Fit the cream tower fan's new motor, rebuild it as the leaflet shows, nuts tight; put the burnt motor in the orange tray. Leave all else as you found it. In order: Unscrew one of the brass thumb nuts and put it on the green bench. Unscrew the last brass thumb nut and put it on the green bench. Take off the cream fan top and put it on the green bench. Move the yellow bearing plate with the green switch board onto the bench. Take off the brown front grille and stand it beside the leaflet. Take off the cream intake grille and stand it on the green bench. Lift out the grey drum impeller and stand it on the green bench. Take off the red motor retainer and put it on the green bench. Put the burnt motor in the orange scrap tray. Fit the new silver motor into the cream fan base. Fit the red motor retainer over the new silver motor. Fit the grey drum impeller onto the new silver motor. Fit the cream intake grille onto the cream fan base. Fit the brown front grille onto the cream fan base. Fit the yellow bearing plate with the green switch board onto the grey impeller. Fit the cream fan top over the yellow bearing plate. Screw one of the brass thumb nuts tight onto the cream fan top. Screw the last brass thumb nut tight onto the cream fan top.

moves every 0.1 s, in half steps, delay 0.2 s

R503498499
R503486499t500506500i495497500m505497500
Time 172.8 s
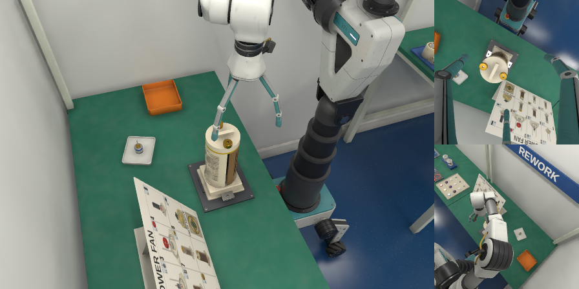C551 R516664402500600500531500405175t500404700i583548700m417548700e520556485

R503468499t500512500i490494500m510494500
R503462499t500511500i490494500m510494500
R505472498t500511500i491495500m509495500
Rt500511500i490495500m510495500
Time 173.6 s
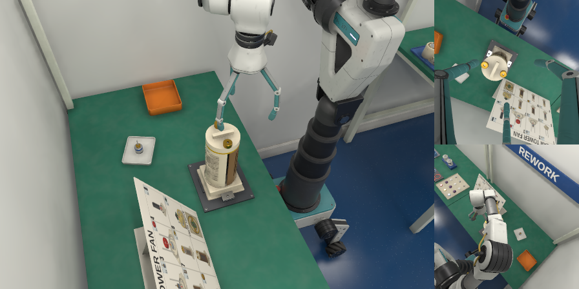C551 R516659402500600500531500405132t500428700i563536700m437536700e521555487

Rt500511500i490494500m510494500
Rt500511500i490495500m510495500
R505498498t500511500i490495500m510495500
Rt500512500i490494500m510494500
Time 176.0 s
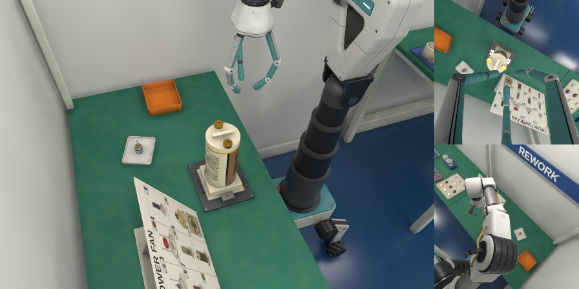C551 R517635402500600500531500405037t500475699i521512699m479512699e520536488

R503448497e491454501
R503446497e491454501
R503450497e489456500
R503458499e487460500
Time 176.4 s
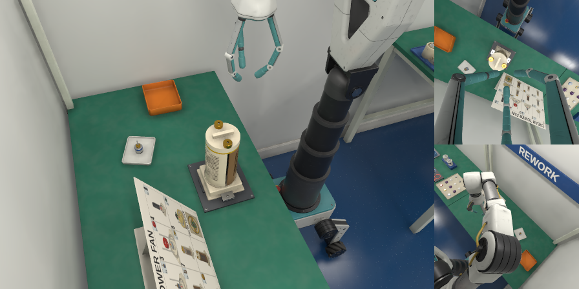C551 R517626402500600500530500405037t500475699i521512699m479512699e519528488

Re487476500
R504488499
hold
hold
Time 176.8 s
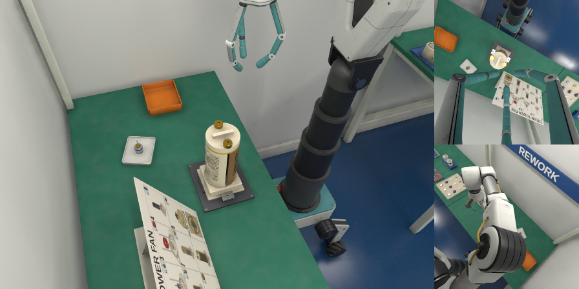C551 R517620402500600500531500405037t500475699i521512699m479512699e518521488

hold
B499504500
B497514500
B493527500
B490539500
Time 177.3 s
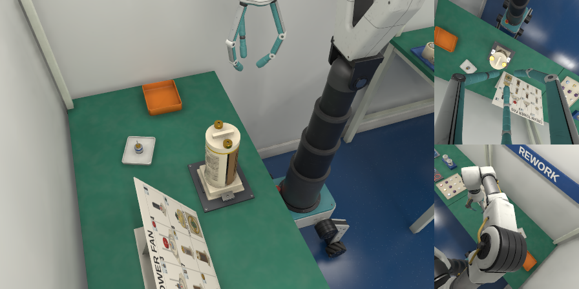C551 R517620402500600500531499405037t500475699i521512699m479512699e517521488

B488550499
B487557499
B485561500
B484562500
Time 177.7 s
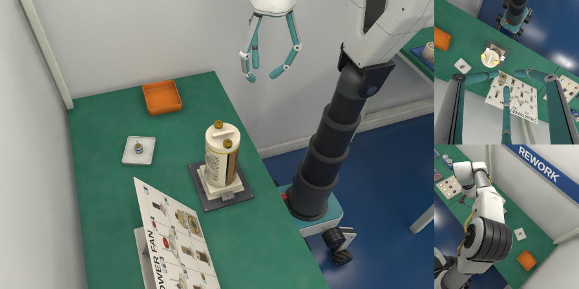C551 R525620390500600499531499405037t500475699i521512699m479512699e526521472

B485561499
B486557499
B487550500
B489542500
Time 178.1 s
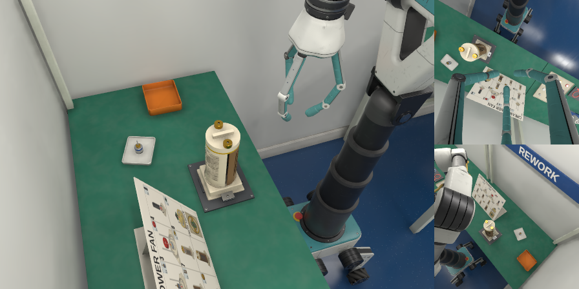C551 R540620364500600500530500405037t500475699i521512699m479512699e540521450

B493531500
B496519500
hold
hold
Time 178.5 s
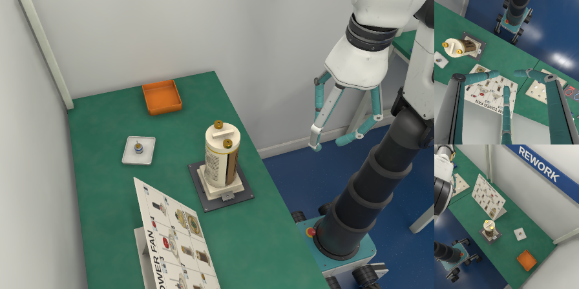C551 R550620347500600500530500405037t500475699i521512699m479512699e550521435

hold
hold
hold
hold
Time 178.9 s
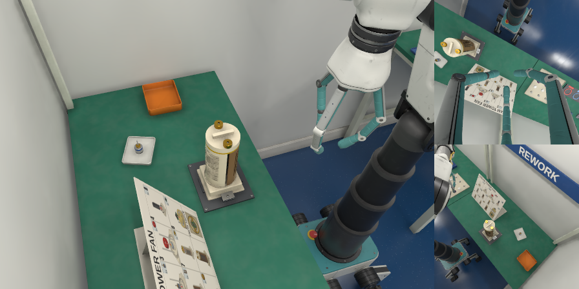C551 R549620349500600500530499405037t500475699i521512699m479512699e550521436

hold
hold
hold
hold
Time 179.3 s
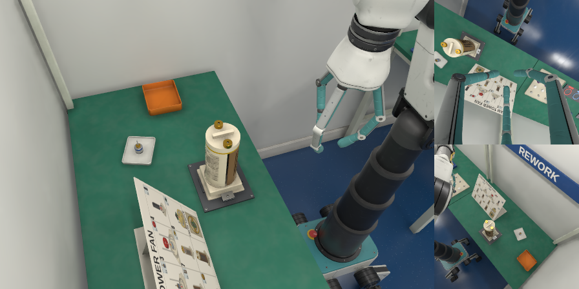C551 R550620348500600500530500405037t500475699i521512699m479512699e551521434

hold
hold
hold
hold
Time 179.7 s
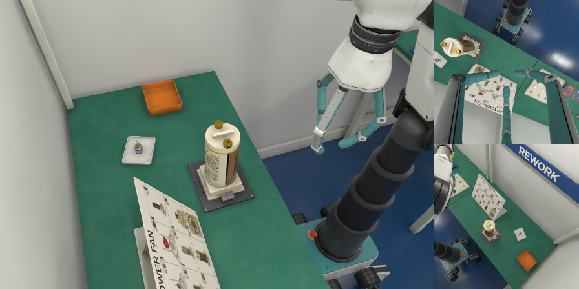C551 R550620348500600500530500405037t500475699i521512699m479512699e551521434

R506500496499500497500
R511502493498498495500
R518504489495496490500
R526508486490492486500e478518509
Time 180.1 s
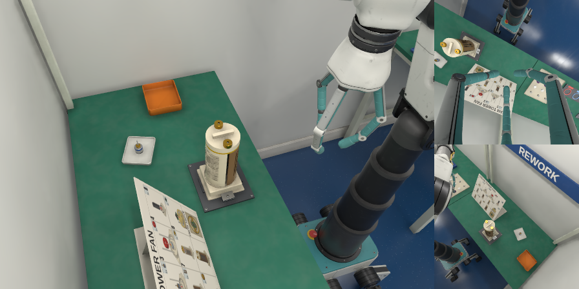C551 R550620348501600499530499405037t500475699i521512699m479512699e550521434

R534510480486492478500e471524515
R541510474482490473500e464532517
R547508470479488469500e454542522
R549506464474488466500e448552527
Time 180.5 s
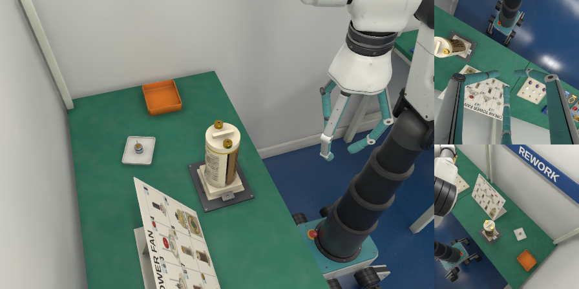C551 R556622344513599493534489407037t500475699i521512699m479512699e546524436

R552500461469488462500e445560532
R550494458464490458500e441570537
R547488455459492454500e437580542
R538480452454496455500e437588548
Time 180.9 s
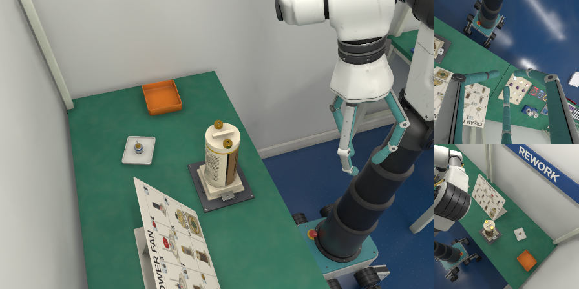C551 R564622338531593481536470412037t500475699i521512699m479512699e540531439

R526474450451500453500e437600552
R511470451448506454500e440608557
R493468453446514454500e444618563
R471470456447522456500e451622568
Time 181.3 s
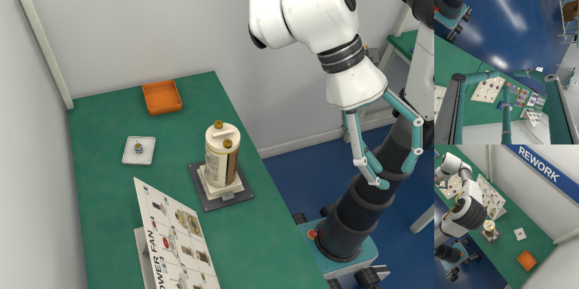C551 R571618329554574460526440425037t500475699i521512699m479512699e530544445

R447478463449530459500e459632570
R424492469452538462500e467640576
R403512481457546466500e479644586
R384536494466552469500e491642588
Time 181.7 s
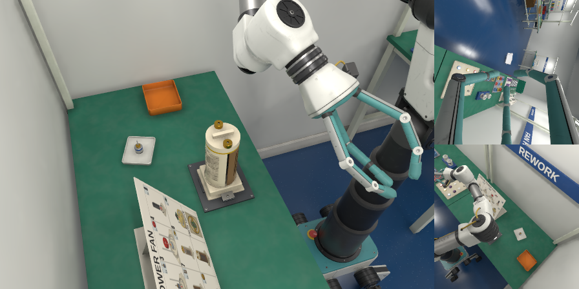C551 R566611320562543434500417445037t500475699i521512699m479512699e522563455

R371566510476556473500e502640592
R364596527486560474500e516638594
R361622541500566468500e527636592
R363622541516570448500e533618581
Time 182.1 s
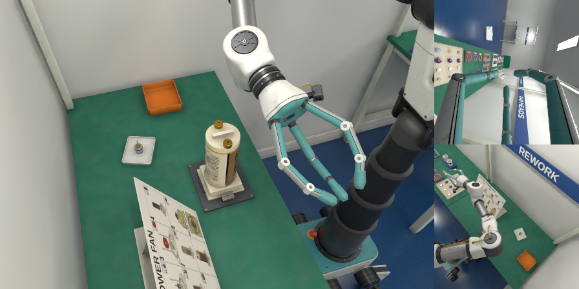C551 R545616318545518413471411466037t500475699i521512699m479512699e519585469

R374596526528568419500
R398554503531562392500
R424516482530556371500
R453496471529550362500e498522482
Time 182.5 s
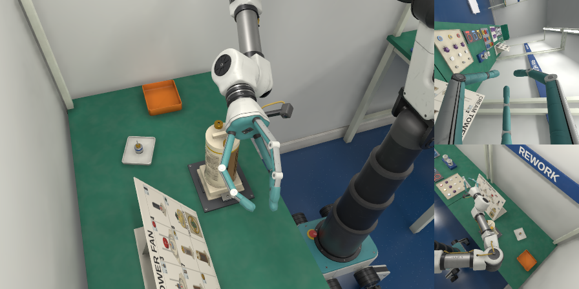C551 R517635324512518402426437479037t500475699i521512699m478512699e524607483

R482492473529544356500e495516477
R512494479531538356500e496518480
R539496486532532359500e496514480
R565496495536526364500e496508482
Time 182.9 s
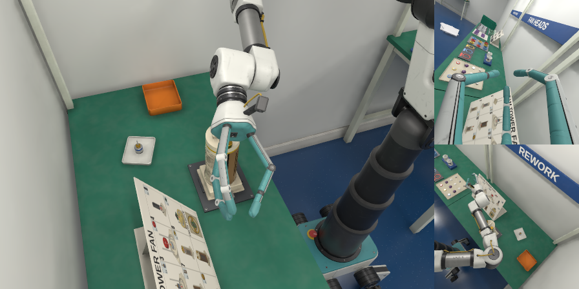C551 R510636320505527404400504496037t500475699i521512699m478512699e523610480

R579506517545516382500e498504489
R573526553552504423500e502498507
R544552592557490475500e507490530
R507574627556476522500e511484546
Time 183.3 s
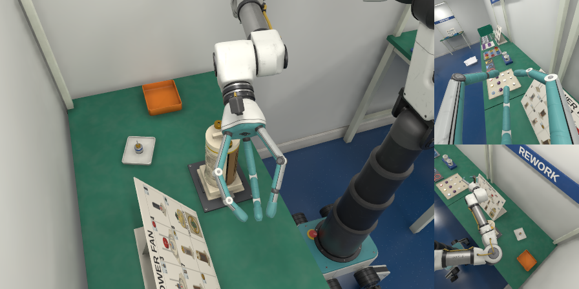C551 R520638321517541410431570518037t500475699i522512699m478512699e523612477

R475584650554464551500e515482554
R454584664552456563500e517480555
R446574668552452563500e518480553
R446562668551452556500e518480551
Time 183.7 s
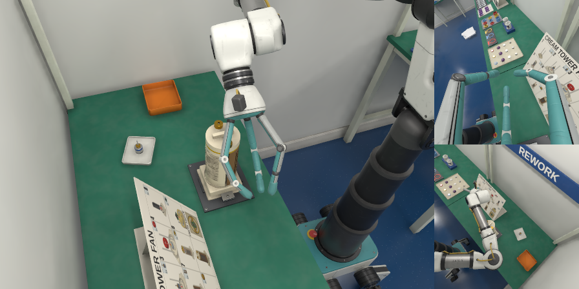C551 R522652344522568430422555529037t500475699i522512699m478512699e524610483

R449548664551454547500e518480546
R456536658549456540500e518482544
R461524649546458533500e518482540
R465514636543462528500e517486536
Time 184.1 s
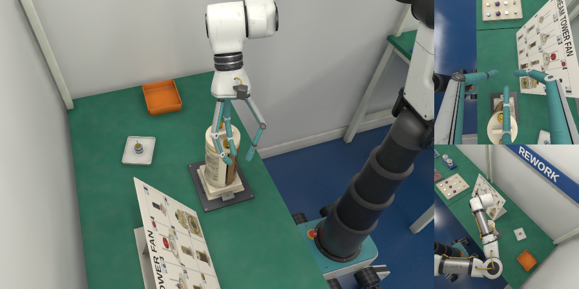C551 R512664374512590457404521516037t500475699i522512699m478512699e528607492

R469506625539466522500e517488531
R475500610536470517500e514490526
R482498595532474511500e513492524
R488494578526478509500
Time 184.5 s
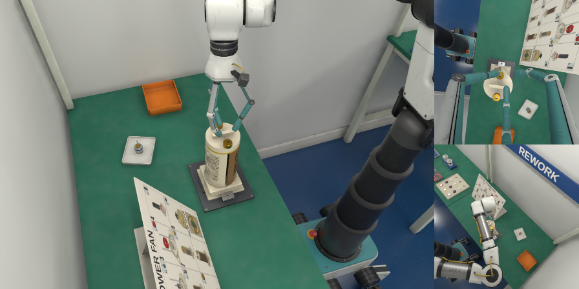C551 R506667399504598481400504498037t500475699i522512699m478512699e531605498

R491494563521484505500
R494494547516488503500
R498496529512492502500
R499496515
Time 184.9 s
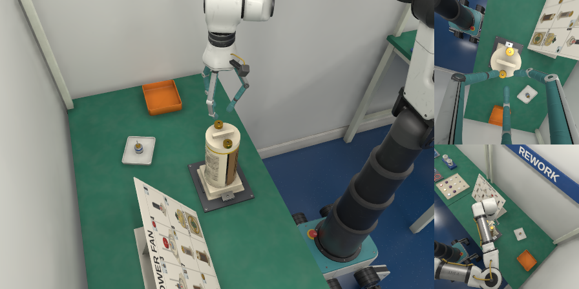C551 R503667413501600496401500486037t500475699i522512699m478512699e533603502

hold
hold
hold
R505518498
R507542498
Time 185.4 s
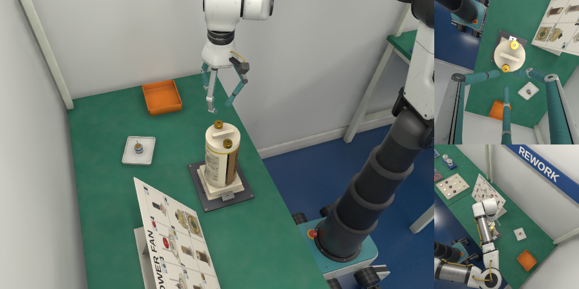C551 R502667416500600500401500483037t500475699i522512699m478512699e533603502

R509572499
R509588499
R506582500
R504564499
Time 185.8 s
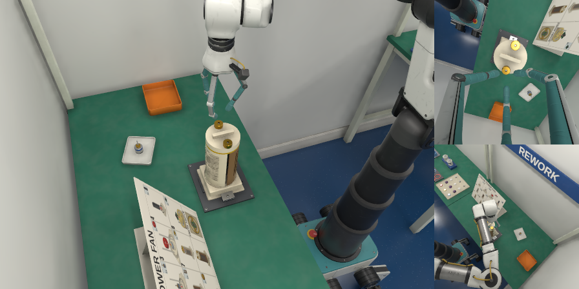C551 R503673416500600500401500483037t500475699i522512699m478512699e533605502

R503536499
hold
hold
R505500498
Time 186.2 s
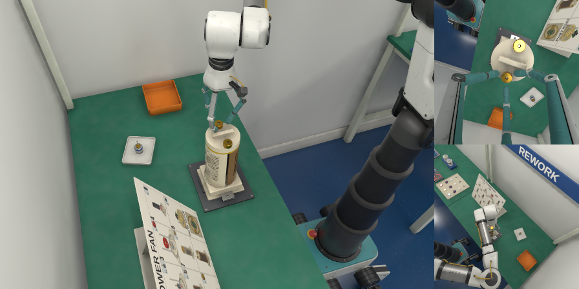C551 R503685417501600500401501483037t500475699i522512699m478512699e535611502

hold
hold
R503498499
Rt500503500i497499500m503499500
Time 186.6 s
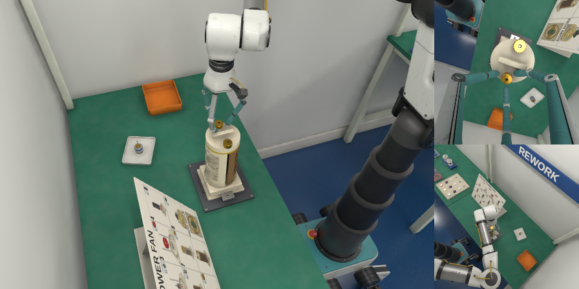C551 R503686416500600500401500483037t500475699i522512699m478512699e535611502

Rt500505500i496498500m504498500
R503496499499498502500t500505500i496498500m504498500
R503496499499492502500t500505500i496497500m504497500
R503498499502486501500t500505500i496498500m504497500
R503498499502474501500t500505500i496498500m504498500
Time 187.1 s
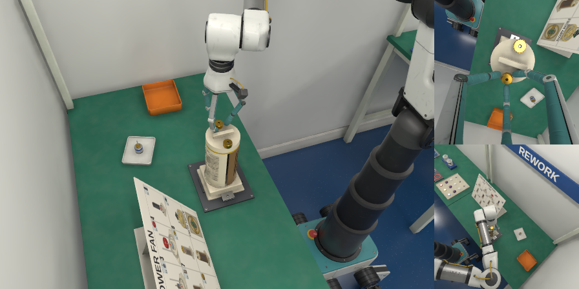C551 R503686416500600500401500483028t500480699i518510699m482510699e535611502

R503498499500456500500t500500499i499500500m504498500
R503498499500424500500t500504498i495496498m505497498
R503498499500392500500t500512496i487491495m514493495
R503498497500370500500t500515496i483487493m518493493e499484504
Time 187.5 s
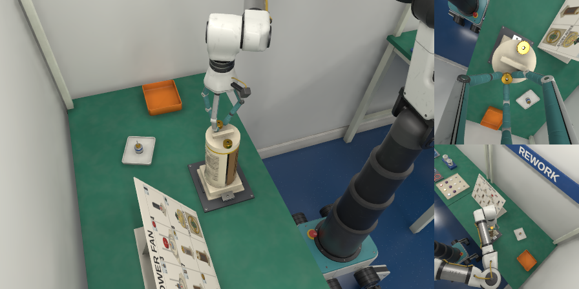C551 R503685416500600500405500470022t500483700i515510700m485508700e535611502

R503496497500362500500t500513496i483486492
R503496497500360500500m518495493
R503496497500360500500i484485493m519495493
R504496499500358500500
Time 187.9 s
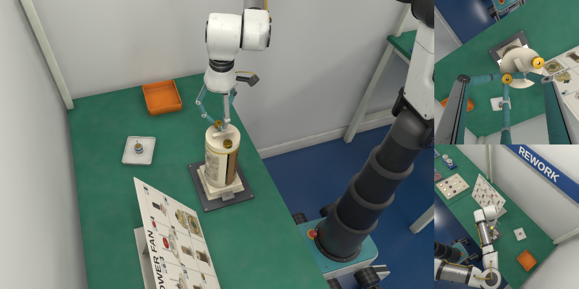C551 R503686417500600500453500412019t500485699i514510699m485506699e534609503

R504496499500358500500t500514495i481485491m521494492
R504496499499358502500t500516495i479484490m524493491e501484504
R503496497499358502500t500514495i481485491m521494492
R503496499499360502500t500515495i479483490m524493491
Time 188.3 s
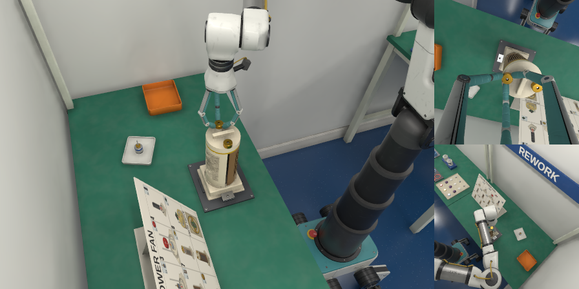C551 R503685417500600500523500403019t500485699i515509699m486506699e534608503

R504498499500360500500t500517494i476482489m526492490
R504496499500360500500
R504496499502358501500
R503496499501358503500e499488502
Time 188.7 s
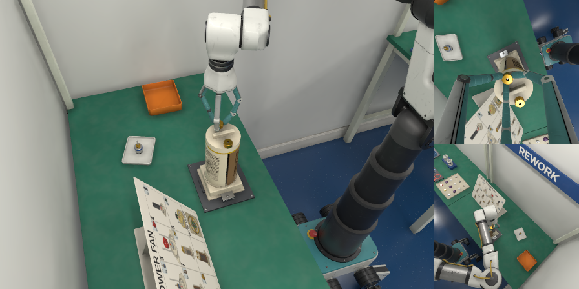C551 R503685416500600499591499459018t500486698i515509699m486506699e534606503

R503496499499358502500
R502496501500358500500m527493489
R504496501500358500500
R502496501500360500500e499486502
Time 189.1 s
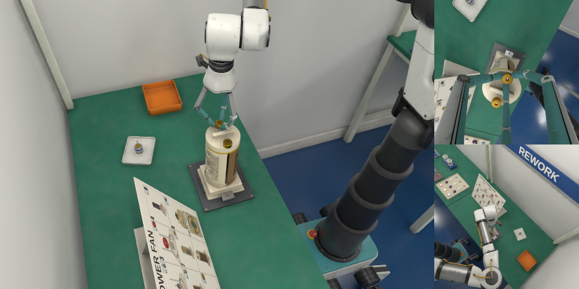C551 R503685416500600500592500539018t500486698i515509699m487506699e533604502

R502496501500366500500
R502496501499404502500
R500496500499448502500
hold
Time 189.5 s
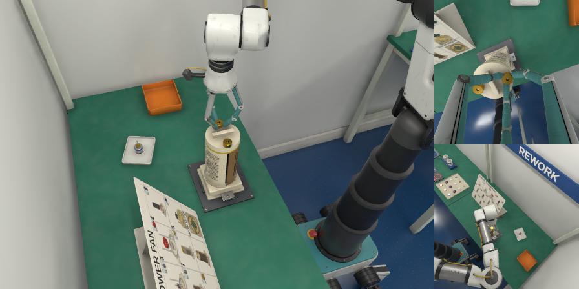C551 R503685416501600500544499590018t500486698i515509699m487507699e533603502

hold
hold
hold
R500496500500506500500t500508497i487491495m514497495
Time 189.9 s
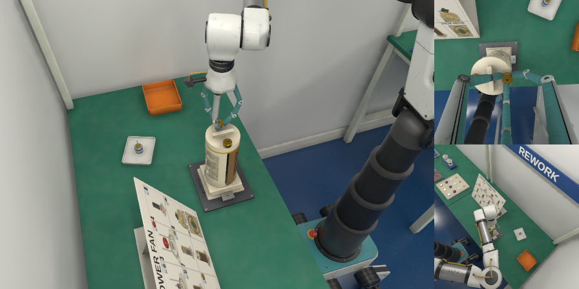C551 R503685416501600500522500597018t500486698i515509699m487507699e533602502

R500496500500520500500t500501500i500500501m500500501
R500498500500556500500t500499500i501500500m499500500
R501498498500594500500t500499500i501500500m499501500
R500498500500622500500t500499499i501501499m499501499
R503498499500634500500t500498500i503502500m499501500e503506503
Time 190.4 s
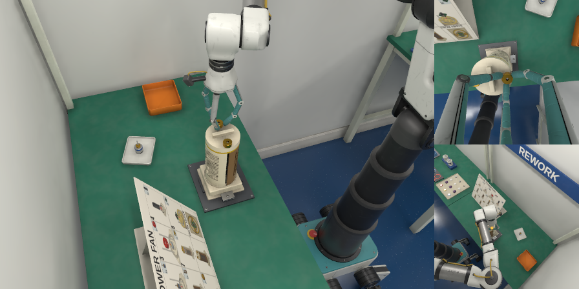C551 R503685416501600500532500595022t500484699i517510700m485508700e533603502

R503498499502636501500t500498500m498500500
R503498497502636501500m499500499
R503498497500636500500
R503498499500636500500
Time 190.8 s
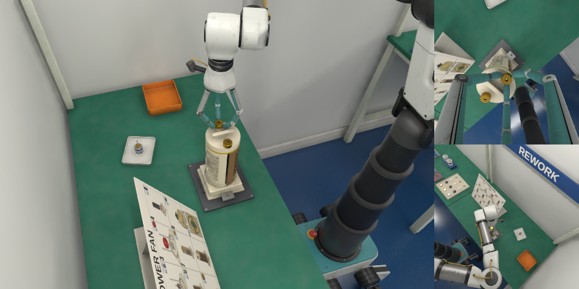C551 R503685417501600500587500549027t500481699i519511700m483509700e533604503

R504496499500636500500t500499500m499501501e505508504
R504498499500636500500
R503498497500636500500
R503498497500638500500e503506503
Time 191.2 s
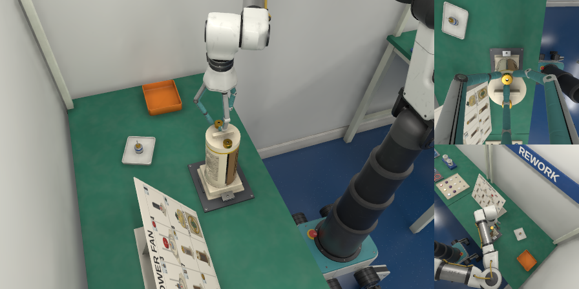C551 R503685417500600500596500472028t500480699i519511700m483510699e534606503

R503498499500638500500t500499501
R503498499500636500500m499500500
R503498499500636500500
R503498497500636500500
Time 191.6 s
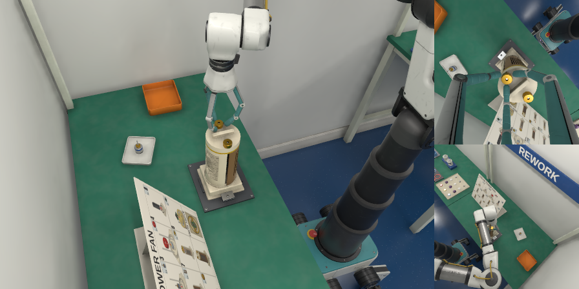C551 R503685417500600499547500412030t500479699i519511700m482510700e534607503

R503498497500636500500e503506503
R503498497500636500500
R503496499500636500500i500502500
R503498497500638500500
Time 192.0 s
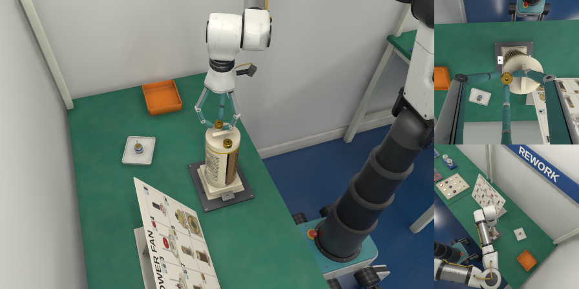C551 R503686417499600500471500404030t500479700i519509699m481510700e534609503

R503498497500638500500i502503501
R503500497500638500500i502503501e503506503
R503498499500636500500i502502501
R503498499500636500500i501500500
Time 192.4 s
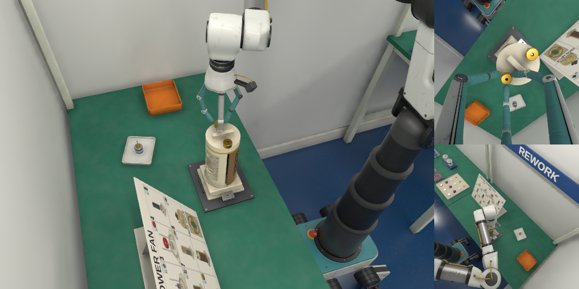C551 R503685417500600500411500454029t500479700i518510699m481510700e535611502

R503498499500636500500i500499500
R503498499500636500500
R503498499500636500500m500501500
R503498499500636500500e505508504
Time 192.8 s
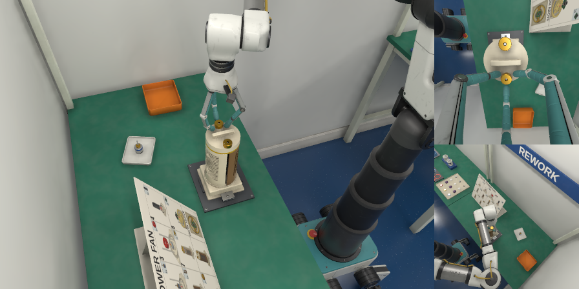C551 R503685416500600500409500540031t500479700i519511700m481510700e535613502

R503498499500636500500
R503496499500630500500
R503496499500594500500
Rt500499500
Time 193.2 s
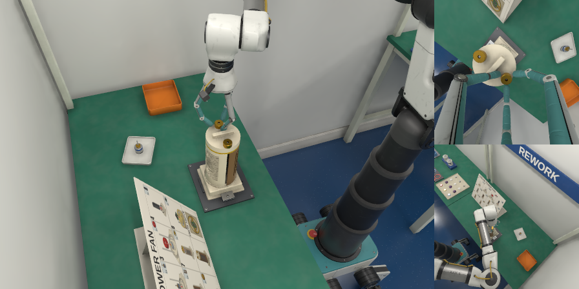C551 R503686417501600500455500589031t500479700i519511700m481511700e535614502

hold
hold
hold
hold
